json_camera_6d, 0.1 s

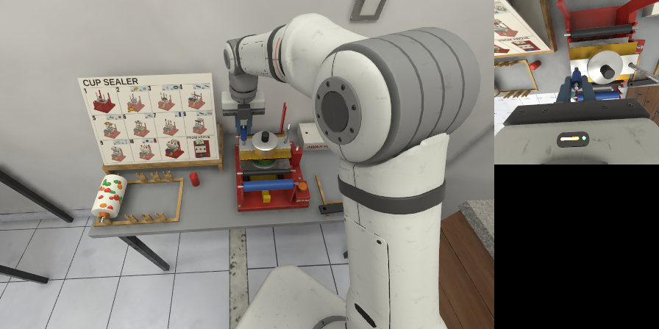R -10 -106 677, 0 59 81, 100 -5 4, 19. Base. Head 36 53. Camera 736, 0 -60 -80
{"arm": {"position": [-0.010, -0.106, 0.677], "rotation": [-0.062, -0.805, 0.590, 0.998, -0.047, 0.040], "gripper": 0.019}, "base": [0.000, 0.000, 0.000], "head": [0.633, 0.933]}

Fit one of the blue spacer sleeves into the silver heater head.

{"arm": {"position": [-0.010, -0.093, 0.694], "rotation": [-0.062, -0.805, 0.589, 0.998, -0.047, 0.040], "gripper": 0.008}, "base": [0.000, 0.000, 0.000], "head": [0.633, 0.933]}
